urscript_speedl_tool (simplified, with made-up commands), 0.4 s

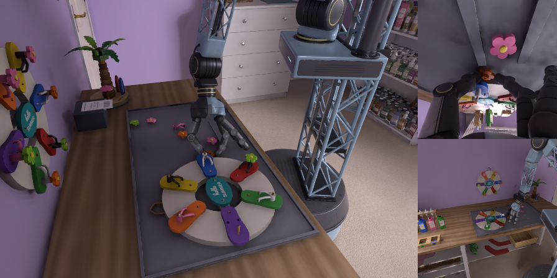R 5 548 724, 6 88 -47, 99 1 13, 27, tips 0 -26 176, 30 119 161, 0 25 178, -30 119 162. Camera 579, 0 57 82, 100 -1 0

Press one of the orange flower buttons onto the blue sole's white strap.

speedl(in_tool([-0.004, 0.000, -0.008, 0.00, 0.00, 0.00]), a=5)
rq_move(239)
set_thumb([0.000, 0.000, 0.000])
set_index([0.000, -0.022, 0.015])
set_middle([0.000, 0.000, 0.000])
set_ring([0.000, -0.009, 0.007])
